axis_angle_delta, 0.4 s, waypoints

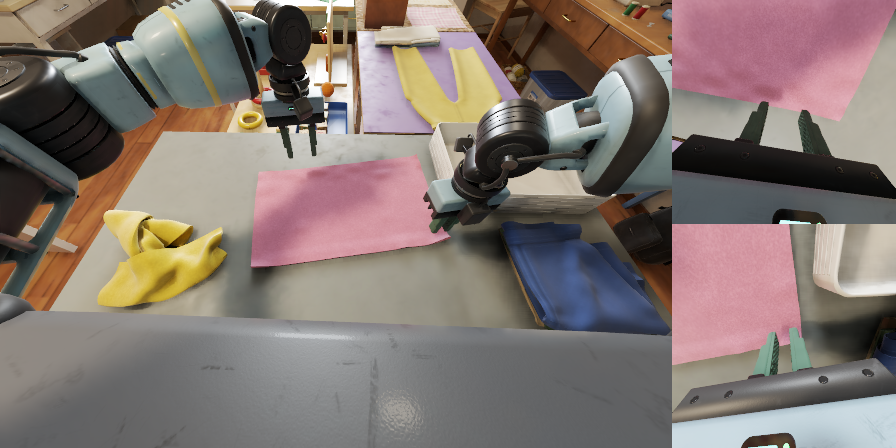R 438 -202 36, 0 0 -100, 20 -98 0, 16. L 599 94 77, -10 -3 -99, -16 99 -1, 42. Base. Camera 202 2 428, 51 2 -86, 4 -100 0

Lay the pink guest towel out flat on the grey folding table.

right position: -1.0 -0.4 -2.2
left position: 0.0 0.0 0.0
base: 0.0 0.0 0.0
